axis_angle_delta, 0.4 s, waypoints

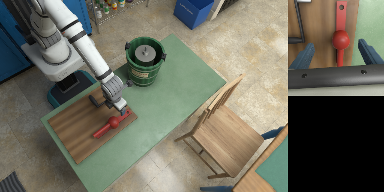R 568 19 170, 1 1 -100, 100 3 1, 85. Base. Camera 863 -170 1054, -25 34 -91, 70 71 7

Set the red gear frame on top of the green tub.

position: 1.3 -3.8 -4.6; rotation: -0.04 -0.03 -1.00 5.6
base: 0.0 0.0 0.0
